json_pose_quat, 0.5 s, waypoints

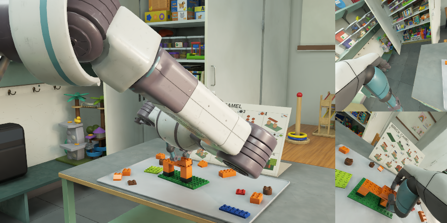R 699 -263 99, 6 -17 -98, 82 -56 14, 7, tips 24 39 133, 26 76 136, 9 56 81. L 683 236 465, 0 0 -100, -93 -37 0, 119, tips 22 14 152, 30 -130 154, 6 -130 154. Camera -559 -514 522, 96 23 -18, 24 -97 -1
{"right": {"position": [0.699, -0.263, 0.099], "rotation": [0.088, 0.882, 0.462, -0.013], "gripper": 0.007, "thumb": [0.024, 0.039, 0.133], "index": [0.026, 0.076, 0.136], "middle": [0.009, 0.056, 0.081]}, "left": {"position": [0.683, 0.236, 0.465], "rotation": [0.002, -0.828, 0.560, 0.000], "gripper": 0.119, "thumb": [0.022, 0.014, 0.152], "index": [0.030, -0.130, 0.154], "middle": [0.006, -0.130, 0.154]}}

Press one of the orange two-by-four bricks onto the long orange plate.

{"right": {"position": [0.699, -0.265, 0.098], "rotation": [0.066, 0.875, 0.480, 0.008], "gripper": 0.000, "thumb": [0.024, 0.042, 0.132], "index": [0.026, 0.073, 0.134], "middle": [0.009, 0.056, 0.080]}, "left": {"rotation": [-0.002, -0.827, 0.563, -0.001]}}
